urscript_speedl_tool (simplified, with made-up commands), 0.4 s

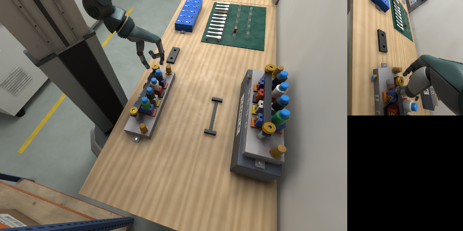R -91 425 474, 12 93 -34, 94 0 34, 22, tips 15 21 125, 15 72 125, 6 43 74. Base. Camera 524, -4 86 50, 100 5 0

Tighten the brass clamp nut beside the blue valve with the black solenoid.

speedl(in_tool([0.000, 0.000, 0.018, 0.01, 0.00, 0.02]), a=5)
rq_move(197)
set_thumb([0.000, 0.000, 0.000])
set_index([0.000, 0.000, 0.000])
set_middle([0.000, 0.000, 0.000])
set_base([0.000, 0.000, 0.000])
